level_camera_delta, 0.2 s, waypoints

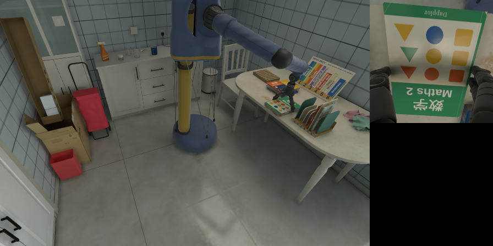R 881 974 1431, 0 100 0, -42 0 91, 152, tips 0 -103 170, 15 100 172, -15 100 172. Base. Camera 1754, 1 64 77, 100 -1 0

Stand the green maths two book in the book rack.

R478500500500486500500t500506503i500495502m500496502
